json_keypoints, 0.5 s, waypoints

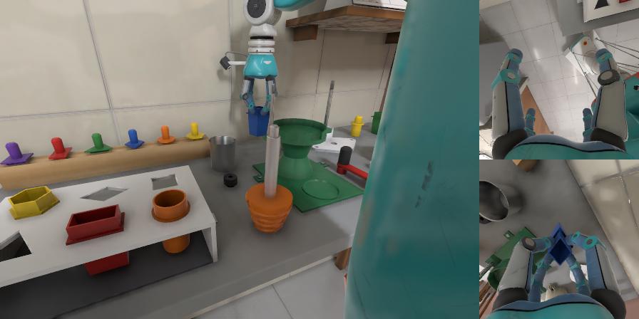R 403 -572 120, 1 0 -100, -43 -90 0, 27, tips 0 -18 124, 22 0 124, 0 22 124, -20 0 123. L 395 139 329, 0 0 -100, 0 -100 0, 126, tips 0 73 123, 73 0 123, 0 -73 123, -73 0 123. Base. Head -56 25. Camera 129 -76 242, 50 -75 -43, -83 -56 0
{"right": {"points": [401.8, -572.3, 239.8, 412.9, -551.2, 119.9, 392.5, -593.7, 119.8], "thumb": [0.0, -18.5, 123.6], "index": [21.6, 0.0, 123.5], "middle": [0.0, 22.1, 123.5], "ring": [-20.4, 0.0, 123.2]}, "left": {"points": [395.5, 139.7, 448.8, 395.1, 66.4, 328.9, 395.1, 212.5, 328.7], "thumb": [0.0, 72.7, 123.1], "index": [72.8, 0.0, 123.1], "middle": [0.0, -72.8, 123.1], "ring": [-72.8, 0.0, 123.1]}, "base": [0.0, 0.0, 0.000], "head": [-0.980, 0.440]}

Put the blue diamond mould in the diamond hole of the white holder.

{"right": {"points": [401.3, -572.2, 279.1, 409.0, -557.8, 159.1, 395.1, -586.8, 159.1], "thumb": [0.0, -10.0, 119.7], "index": [10.3, 0.0, 118.6], "middle": [0.0, 10.6, 118.5], "ring": [-10.4, 0.0, 118.7]}, "left": {"points": [395.4, 139.7, 448.8, 395.1, 66.4, 329.0, 395.1, 212.5, 328.7]}}
